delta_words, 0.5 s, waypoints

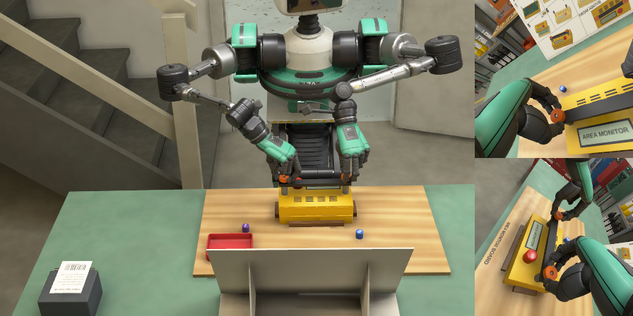R 66 1017 1538, 1 100 -1, 96 -1 -27, 18, tips 16 31 124, 24 64 125, 6 64 125, -10 42 57, -22 41 51. L 236 1016 1530, -1 100 0, -20 0 98, 18, tips 15 -29 124, 23 -63 126, 5 -62 125, -10 -43 56, -22 -42 51. Base. Camera 1151, -3 53 85, 100 6 0

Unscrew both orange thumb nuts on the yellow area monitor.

R right 1 up 1 away 1 tipnear 1 ccw 56 close 15t501525491i497486495m500488495r500501499l501500500 L left 1 up 1 away 3 ccw 55 close 15t504474490i498514495m500511495r500500500l501501501 B500500500
